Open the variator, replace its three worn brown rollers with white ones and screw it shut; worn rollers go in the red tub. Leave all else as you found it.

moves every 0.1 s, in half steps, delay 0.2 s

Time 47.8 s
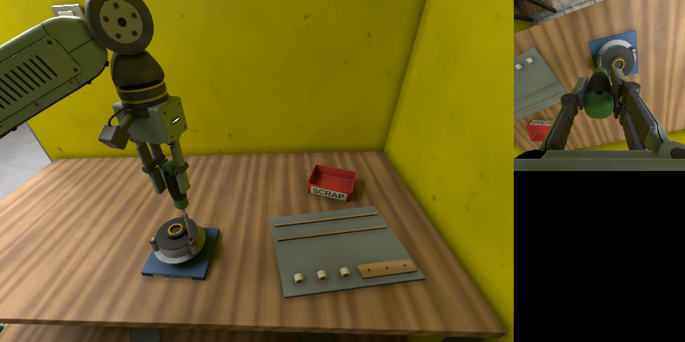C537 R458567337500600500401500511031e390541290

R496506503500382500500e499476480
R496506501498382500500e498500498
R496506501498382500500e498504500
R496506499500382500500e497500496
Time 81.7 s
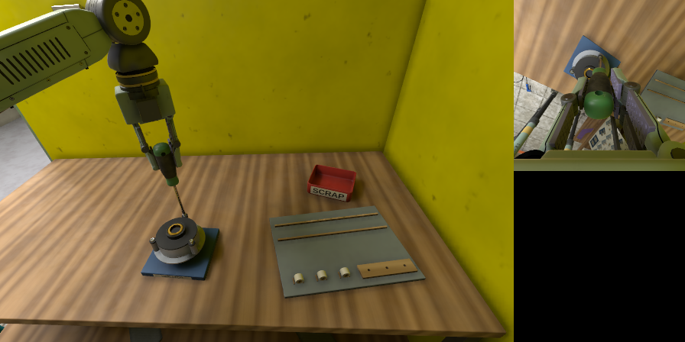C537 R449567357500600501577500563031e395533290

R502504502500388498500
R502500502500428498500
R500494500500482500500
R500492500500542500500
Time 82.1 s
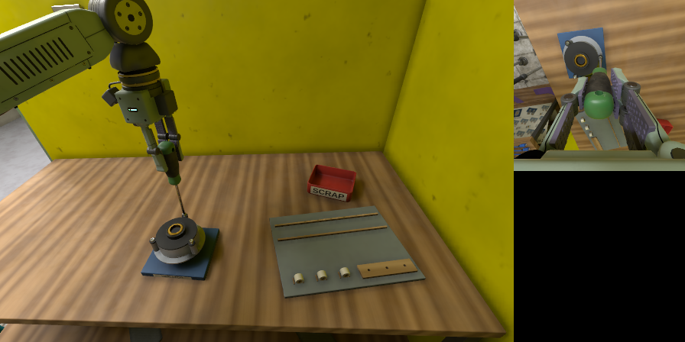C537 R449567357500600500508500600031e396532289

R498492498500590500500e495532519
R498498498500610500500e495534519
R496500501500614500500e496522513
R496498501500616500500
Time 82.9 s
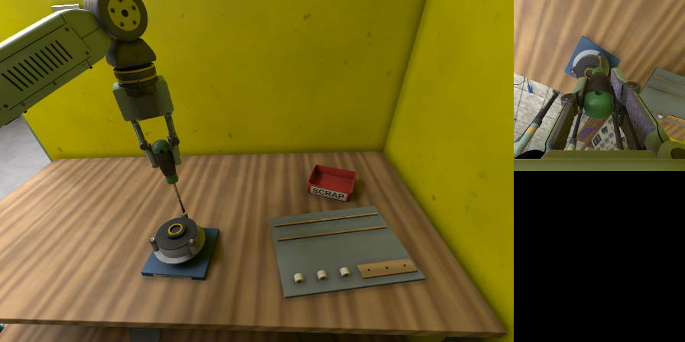C537 R448566357500600500598500522031e394542295

R498498502500616500500e501492496
R499500504500618500500
R499500504500616500500e502496500
R501500504500616500500
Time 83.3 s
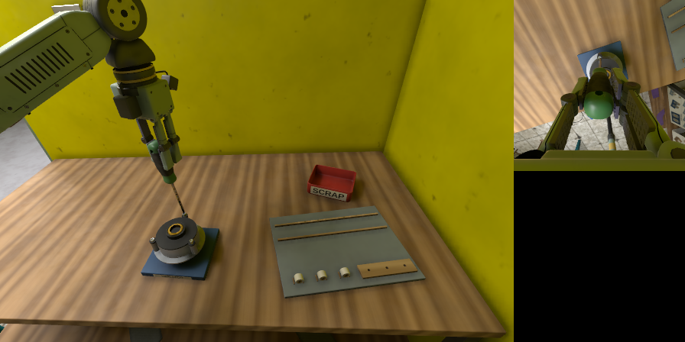C537 R448566358500600500573500432031e394542295

R500500502500614500500e502496502
R503500504500616500500e502496500
R503498504500616500500
R502500502500618500500e502500502
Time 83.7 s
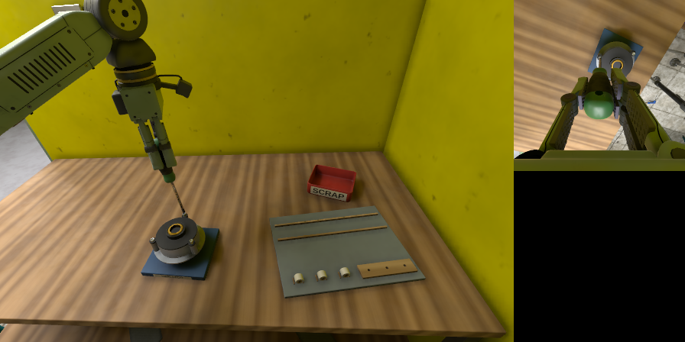C537 R448566358500600500506500400031e395541295

R502502502500614500500
R504498499500616500500e502494498
R504500499500616500500e502496500
R504500499500614500500e502500500
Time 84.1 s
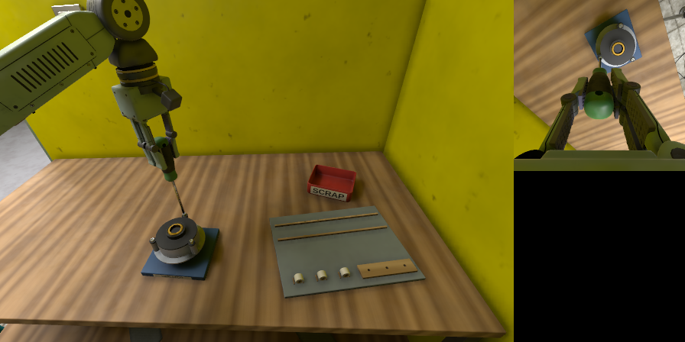C537 R449566359500600500420500440031e395542296

R504504499500606500500e500498498
R502508500500568500500
R500510500
R500508498500504500500
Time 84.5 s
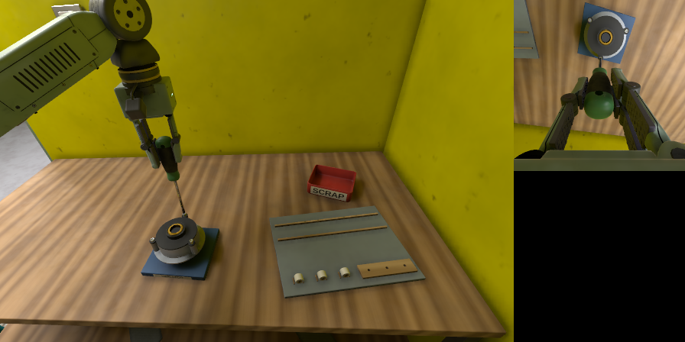C537 R449567359500600500400500507031e395541296

R500506500
R500506500
hold
R500506500500490500500
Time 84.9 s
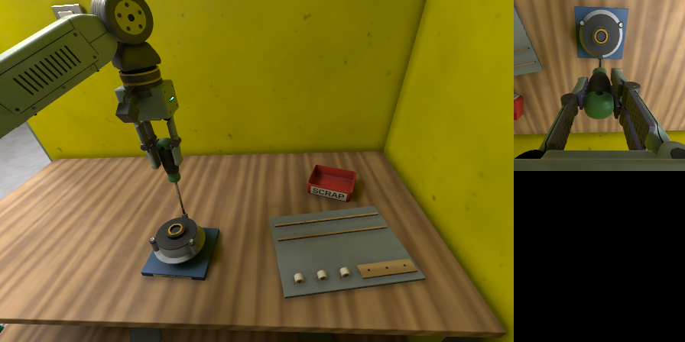C537 R449567359500600500400500509031e395542296

R498506500500450500500
R496506503500408500500
R496506503500388498500
R496506501498382500500e503468479
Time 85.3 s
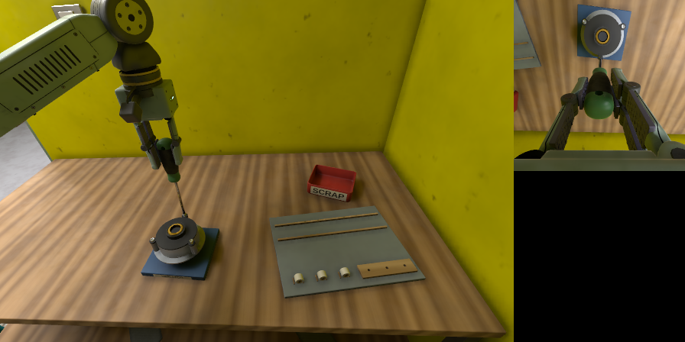C537 R449567359500600501401500485031e395540294

R498506500500380500500
R498506498500382500500e500482486
R496506499500380500500e497492492
R498506498498384498500e498500498
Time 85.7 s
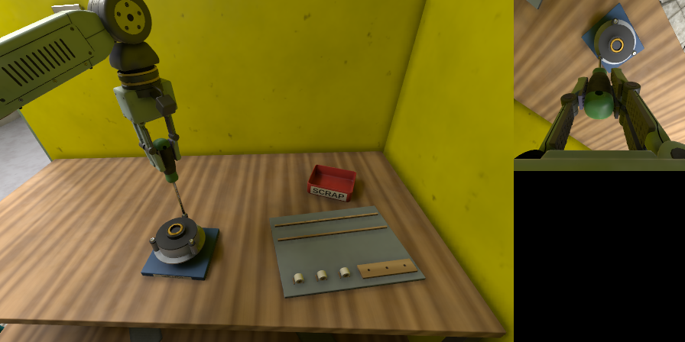C537 R448567359500600501457501410031e396533290

R498506498498384498500e497500496
R499506496500382500500e496508501
R501506496500380500500
R501506496500380498500e496504501
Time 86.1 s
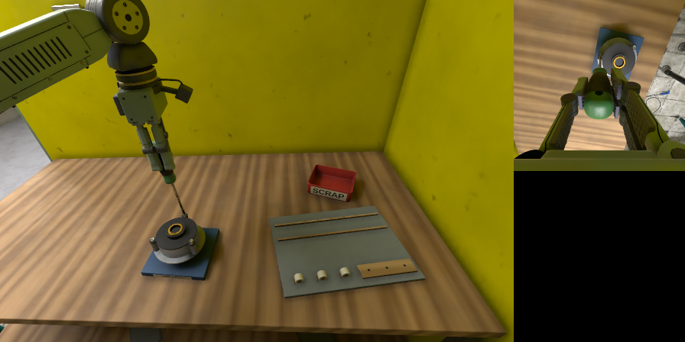C537 R448567358500600501540501408031e395533290

R502506498500380498500e496504501
R502506498500382498500e496508503
R502506498500384498500e498500498
R504506497500382498500e496504501
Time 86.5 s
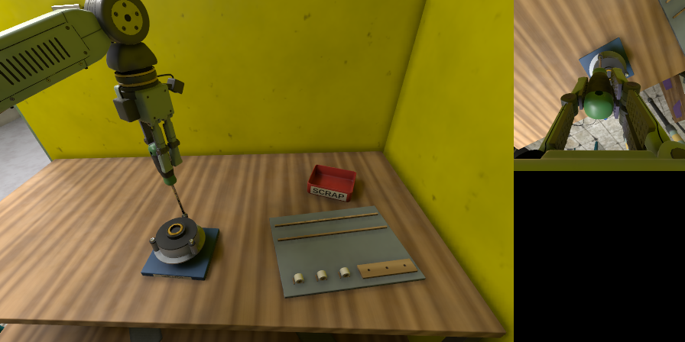C537 R448567357500600501592501461031e395533289

R504506499500380498500e496506503
R504506499500384498500e498504502
R504506501500380498500e500502502
R504506501500382498500e502500502
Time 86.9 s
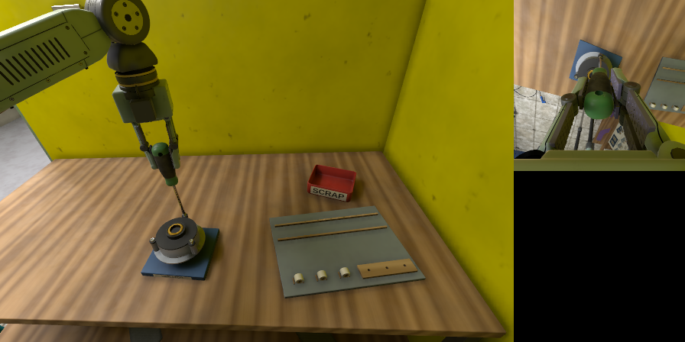C537 R449567357500600501584500554031e395533289

R505506503500380498500e501506506
R505504503500390500500e503502504
R502500502500430500500
R500494500500480498500
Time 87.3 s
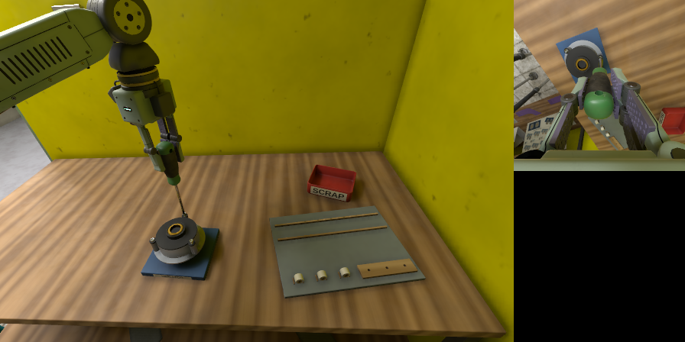C537 R449567357500600500525500597031e396533290

R498492500500540498500
R498492498500590500500
R498498498500612502500
R498500498500616500500e496522513
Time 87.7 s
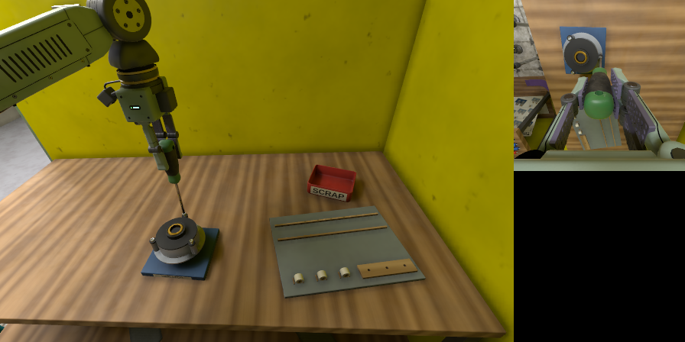C537 R449566357500600500527500596031e395535291

R496500499500614500500
R496500501500614500500
R496500503500614502500e499518510
R498500502500616502500e500504502
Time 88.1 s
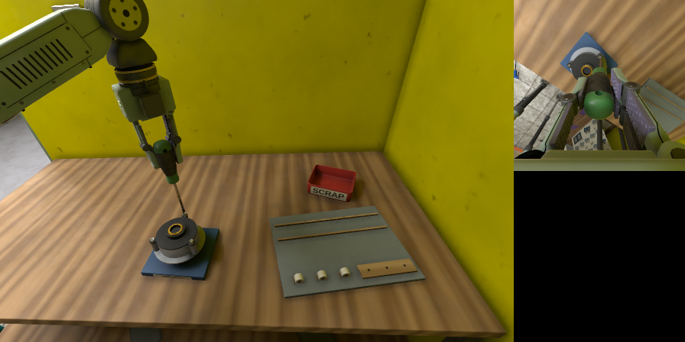C537 R448566357500600500595500532031e394541294

R498498502500616500500
R498498502500618500500e502498500
R499502504500614500500
R498500502500616500500e502494498
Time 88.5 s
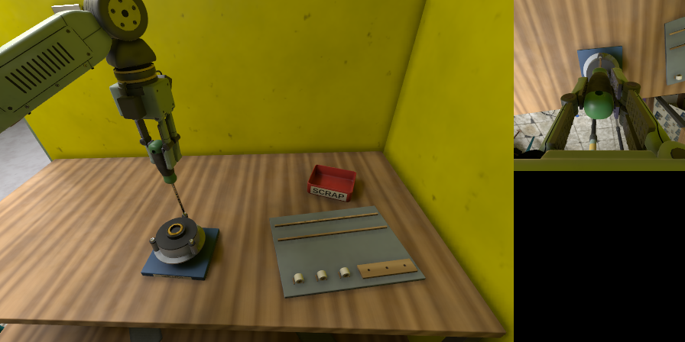C537 R448566358500600500586500449031e394542295

R501500504500616500500
R501498504500614500500e502496502
R503500504500616500500e502496502
R502500502500618500500e502498502
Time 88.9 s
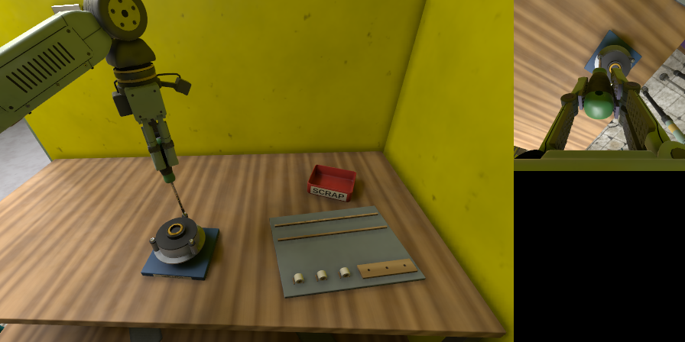C537 R448566358500600500517500401031e395542295

R502500502500618500500e504498501
R502500502500618500500
R504498501500614502500e502496498
R504500499500618500500
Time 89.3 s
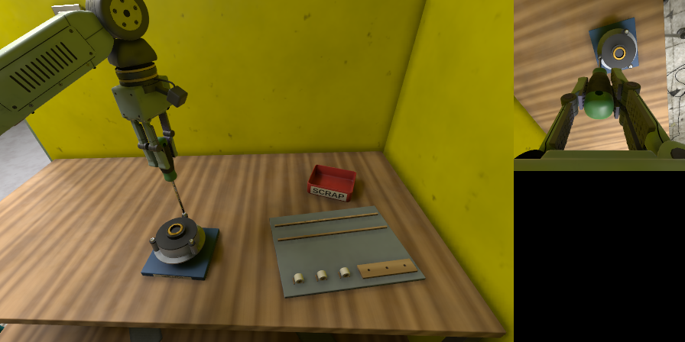C537 R448566359500600500436500423031e395542296

R504500497500614500500e499494496
R504504499500608500500e499496496
R502506500500568500500
R500512500500524500500
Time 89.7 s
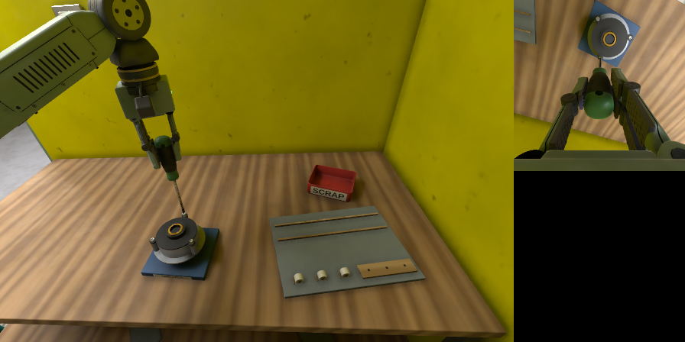C537 R449566359500600500401500488031e395541295

hold
hold
R500506500
hold
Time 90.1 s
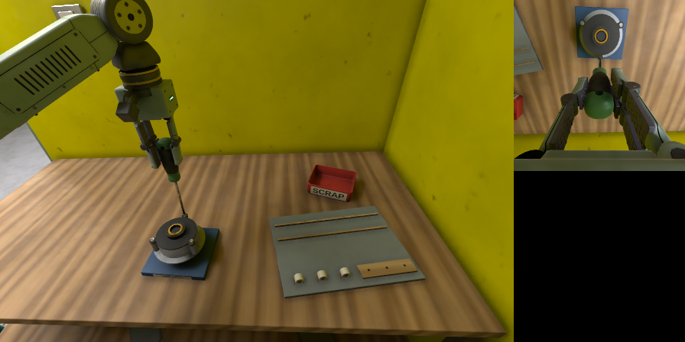C537 R449567359500600500400500509031e395542296

R500506500500492500500
R498506502500452500500
R498506502500408500500
R496506501500386500500
R496506501500382498500e499468478
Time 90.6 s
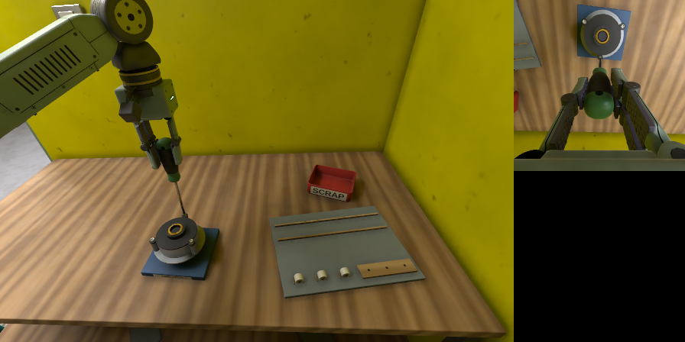C537 R449567359500600500403500475031e395540294

R496506501500380498500
R498506500498382500500
R498506498498380500500e499492492
R497506496500380500500e494508501
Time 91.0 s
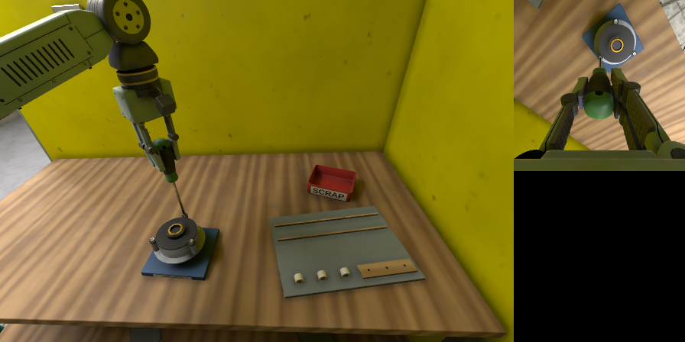C537 R448567359500600500456500410031e396533290

R497506496500380498500e494506499
R497506496500382498500e496502499
R499506496500382498500e497498496
R502506498498380500500e498506502
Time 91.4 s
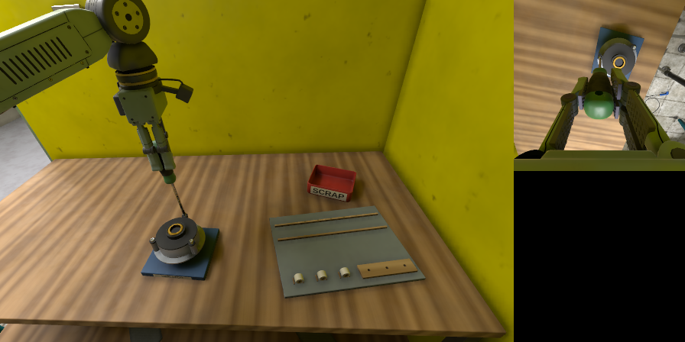C537 R448567358500600501531501405031e395533290

R502506498498380498500
R502506498500382498500e496504501
R504506497500380500500e498504500
R504506499500382498500e498506502
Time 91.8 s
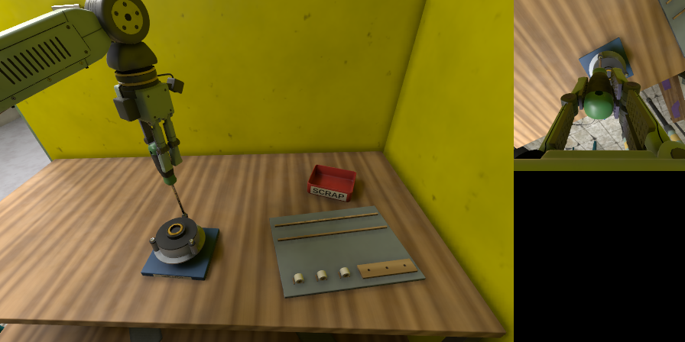C537 R448567357500600501596500474031e395533289

R504506499500380498500e496506503
R504506499500380498500e498504502
R504506499500382500500e500502502
R504506501500380500500e500502502
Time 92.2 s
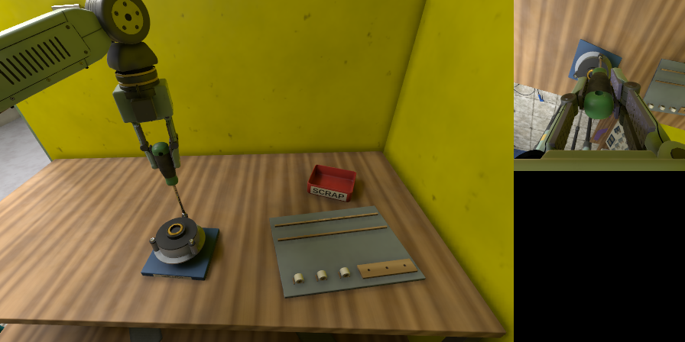C537 R449567357500600500583500556031e395533289

R505506503500382498500e501506506
R503506504500382498500e502500502
R503506504500382498500
R503504504500388500500
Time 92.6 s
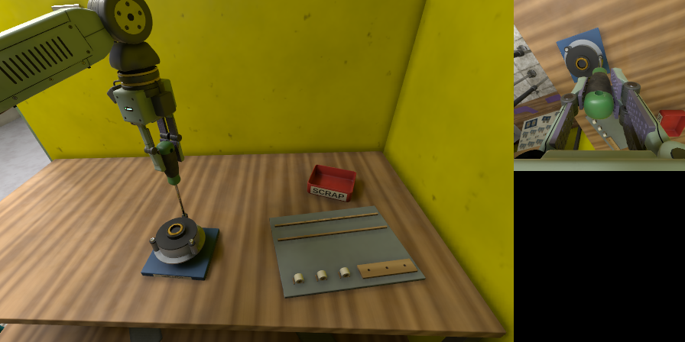C537 R449567357500600500510500599031e396533290

R501500504500428500500e505486495
R500492502500478500500e499512508
R500484498500538500500e495530519
R499482496500584500500
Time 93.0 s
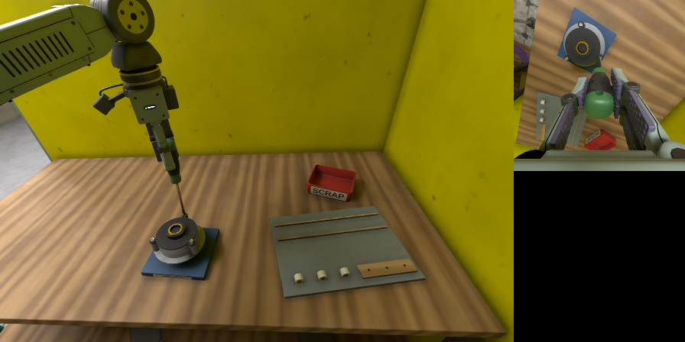C537 R450566358500600500460500592031e397531289

R497490496500604500500
R495498495500610500500e493520509
R493500493500610500500
R490500489500608500500
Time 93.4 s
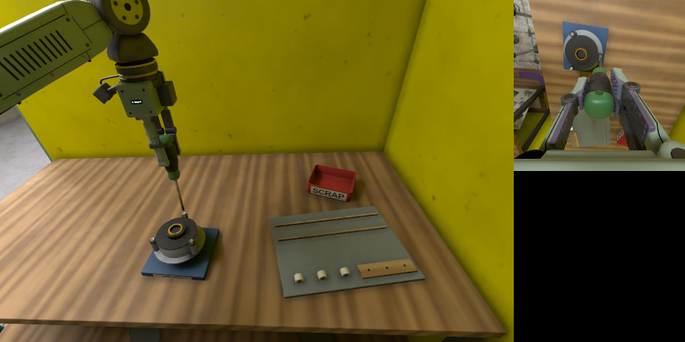C537 R449564357500600500530500596031e395536292

R488500487500608500500
R486500488500608502500e487508494
R484500486500610502500e486502488
R483498482498608500500e485494482
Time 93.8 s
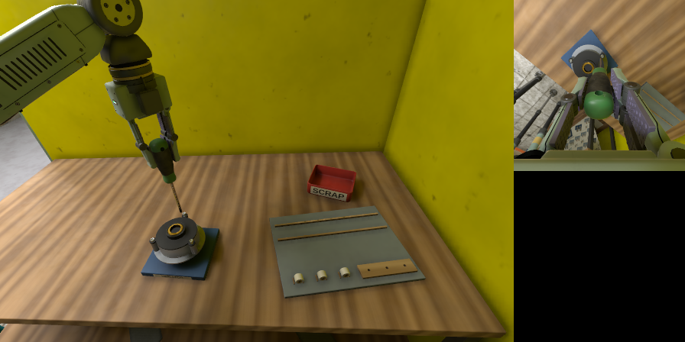C537 R447564355500600500585499553031e392541293

R484500484498608500500e485496482
R484500484500610500500e485494480
R483500482500610500500e484504484
R483498482500610500500e483500482
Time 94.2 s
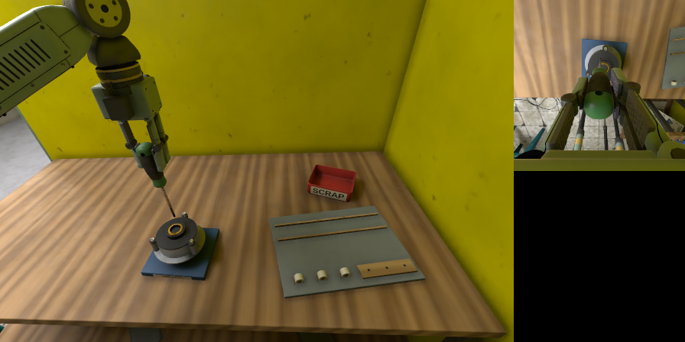C537 R444564351500600500597500474031e389540289

R484500484500608500500e485496480
R484500484498608500500e486500484
R486500484498608500500e487496482
R488500484500608500500e486506486
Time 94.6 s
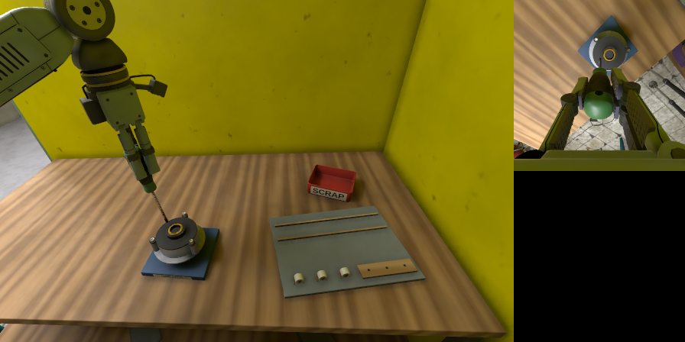C537 R440564348500600500547500412031e386540285

R488498484500610500500e488502486
R490498485500608500500e490500487
R492500485498608500500e492498487
R492500487498608500500e492498487
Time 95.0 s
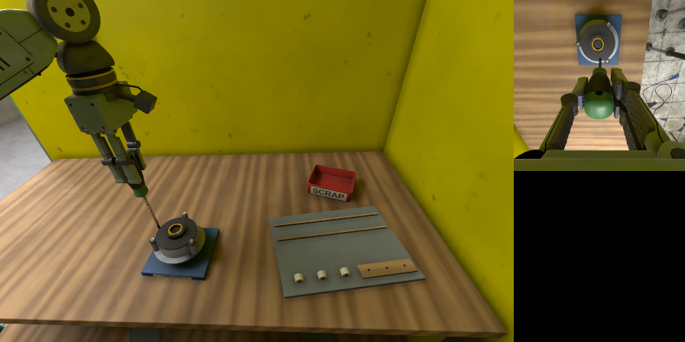C537 R437564344500600500468500405031e383541281

R494500489500612500500e493502491
R497500490500610500500e495500491
R499500492500608500500e497494490
R499500494500610500500e496510503
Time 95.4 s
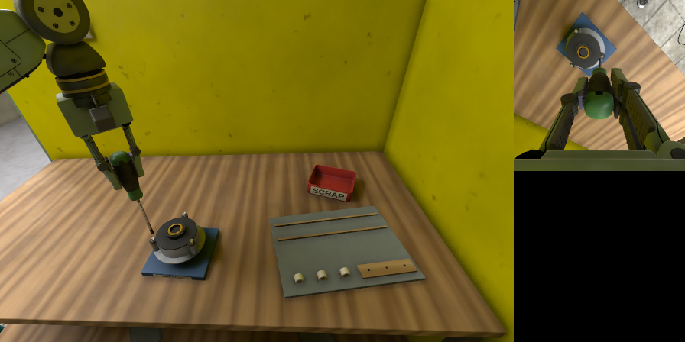C537 R436564341500600500409500458031e381541279

R501508496500610500500e495518507
R502516498500600500500e495516505
R502516498500564502500e494512501
R500514500500522500500e496510501
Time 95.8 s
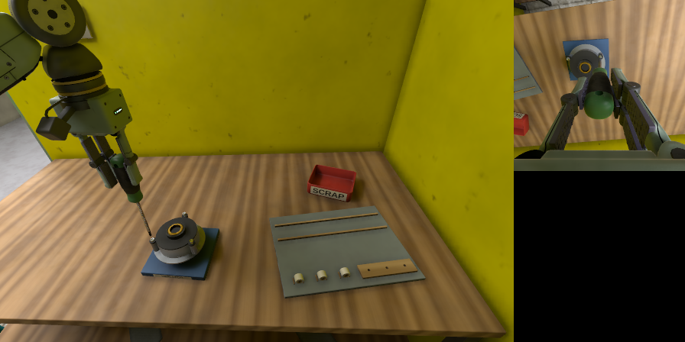C537 R436566340500600500407500538031e380543280

R500512500
R500508500500500500500
R500508500
hold
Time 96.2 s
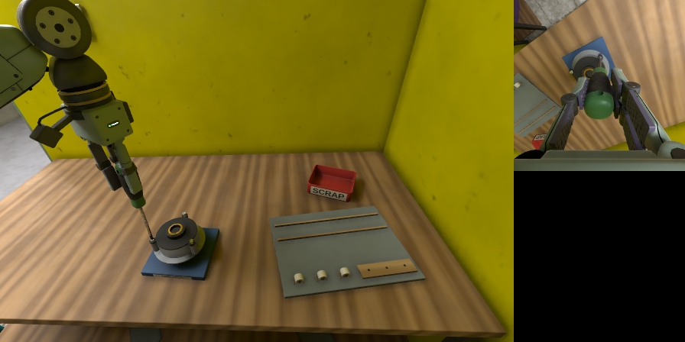C537 R436568340500600500416500554031e380544280

hold
R498508502500450500500
R498508502500402500500
R496508503500382500500e502474482
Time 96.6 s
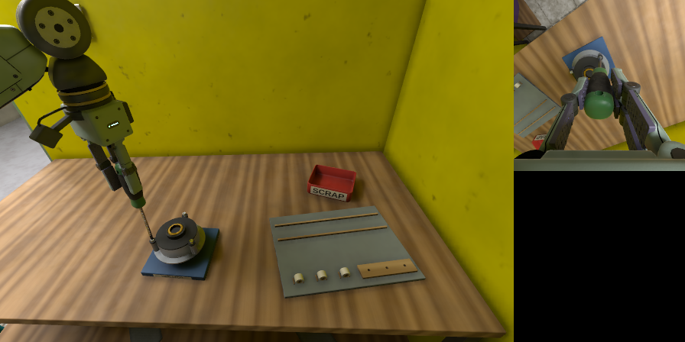C537 R436568340500600501405500532031e380543279

R496508503498384500500e501490494
R496506503498380498500e500498498
R496506501498382500500e500498498
R496506501500382500500e498502498
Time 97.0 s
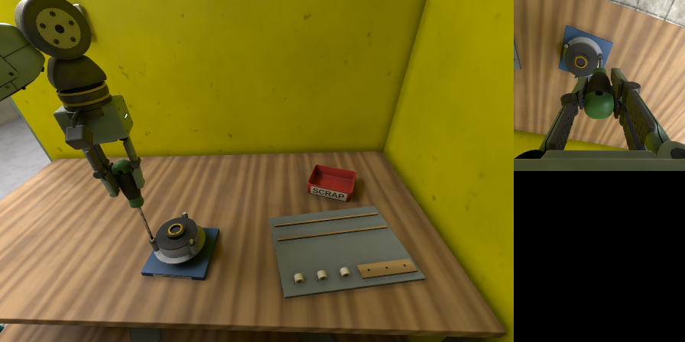C537 R435568341500600500414500450031e380539276

R496506499500380500500e496506501
R498506498500380500500e496504499
R498506498500380500500e497500496
R498506498498382498500e498504498
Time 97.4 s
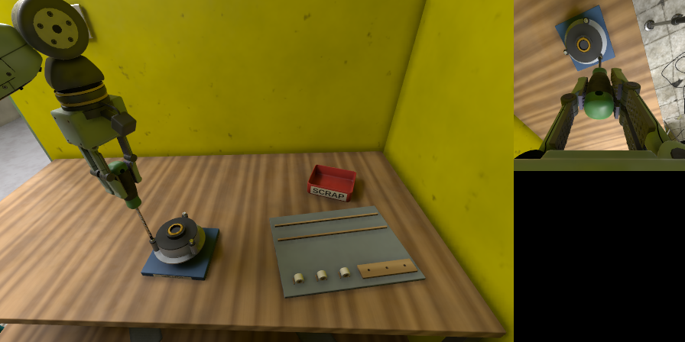C537 R434568340500600501484501401031e380540276

R498506498500382498500e498504498
R499506496500380500500e498504498
R501506496500380500500e498502498
R502506498500384500500e498504500
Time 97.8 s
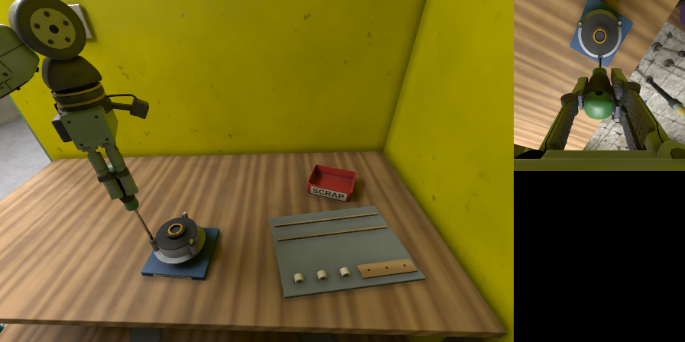C537 R434568339500600501566501424031e379540275

R502506498500382498500e498504500
R502506498500380498500e498502498
R504506497500380500500e498502500
R504506499500382500500e500502502
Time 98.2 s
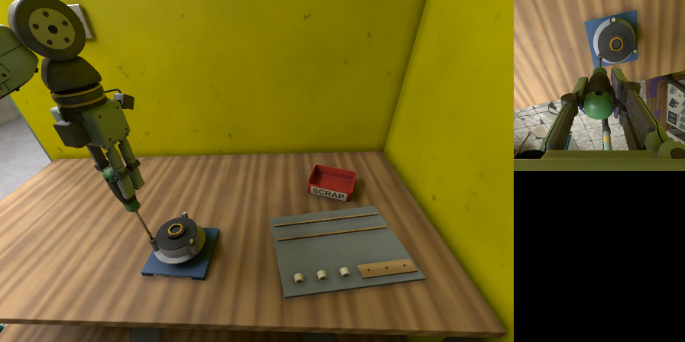C537 R434568339500600500600500491031e379540275

R504506501500384500500e500502502
R504506501500382500500e500502502
R504506501500380500500e500502502
R504506501500382500500e501504504
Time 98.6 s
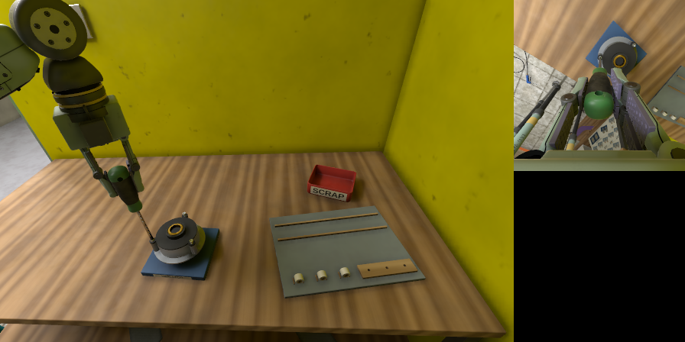C537 R435568339500600500564500577031e379539275

R503506504500388500500e501506506
R502500502500430500500
R500494502500482500500
R498492500500542500500
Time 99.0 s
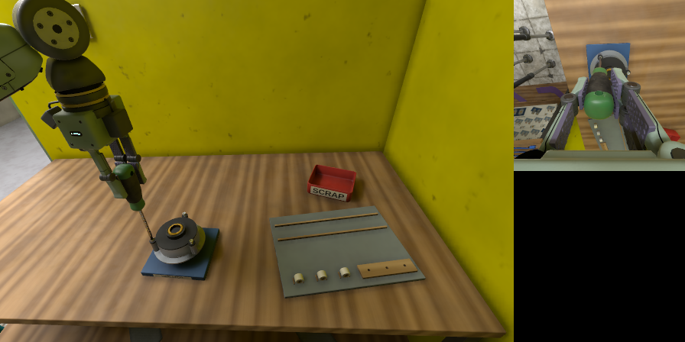C537 R436568339500600500507500600031e380540276

R498492498500590500500e499508506
R498498498498610500500e499506504
R496498499500614500500e498500498
R496500499500616500500e497500496
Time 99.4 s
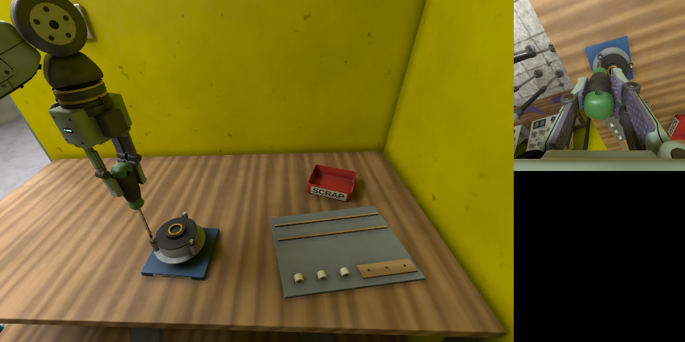C537 R435567339500600500566500575031e380541277

R496500499500616500500e497500496
R498500502500616500500e499496496
R496500503500614500500e500500500
R496500503500616500500e500504502
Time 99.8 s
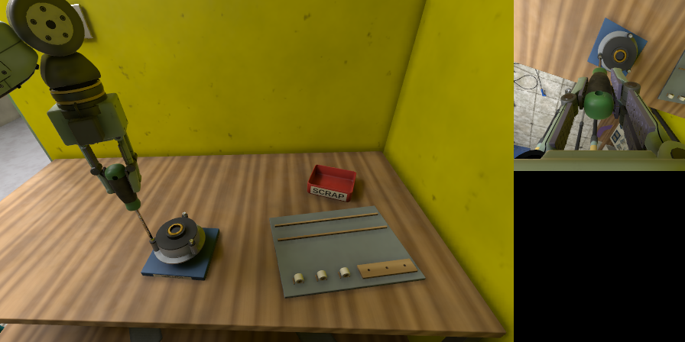C537 R434567339500600500600500509031e379541276

R498500502500614500500e502496498
R499498504500616500500e500500500
R501498504500614500500e503500506
R501500504500614500500e501502504
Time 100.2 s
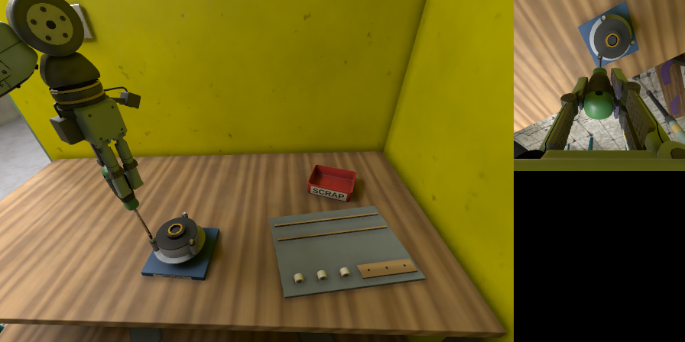C537 R434567339500600500571500430031e379541277

R501500504500614500500e501502504
R503500504500616500500e502496500
R502500502500616500500e502498502
R502500502500616500500e500502500
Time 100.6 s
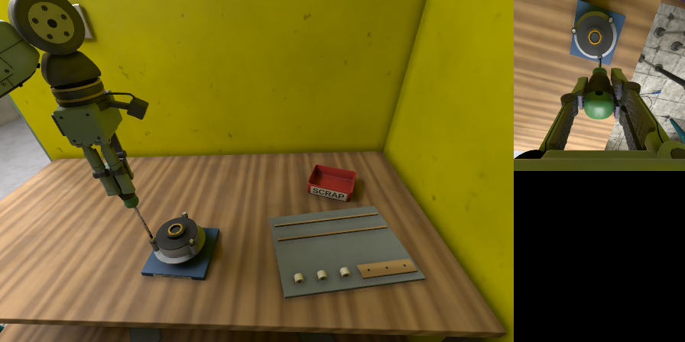C537 R434567340500600500483500402031e380541277

R502500502500616500500e502500502
R504500501500616500500e503504506
R504500499500618500500e502498502
R504502499500618500500e500496498
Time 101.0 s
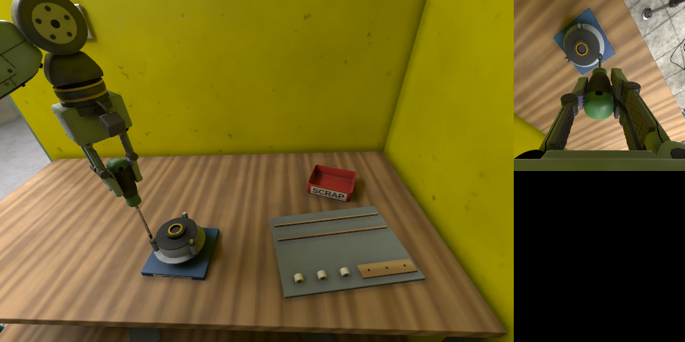C537 R435567341500600500414500449031e380541278

R504502497500610500500e500498498
R502508500500568500500
R500512500500524500500
R500508500500504500500
